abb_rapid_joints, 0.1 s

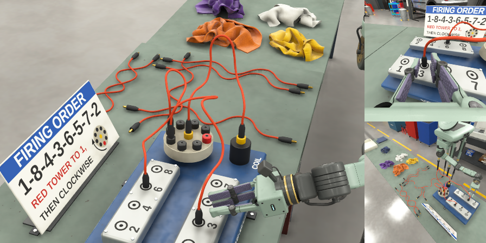R joints -109 65 39 63 90 67 49, 449 730 128, 87 32 -37, 34 -94 -1, 25. Torso joints 620. Base. Camera 175 1500 911, 35 -75 -57, -90 -43 0
MoveAbsJ [-108.6,64.6,39.3,63.0,90.4,67.1,49.2], vmax, fine, tool0;
g_MoveTo 24.8;
Set_torso [620.2];
Set_base [0.0,0.0,0.0];

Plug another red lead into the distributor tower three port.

MoveAbsJ [-110.0,69.3,39.5,60.6,86.5,77.6,49.4], vmax, fine, tool0;
g_MoveTo 28.1;
Set_base [0.1,0.1,0.0];
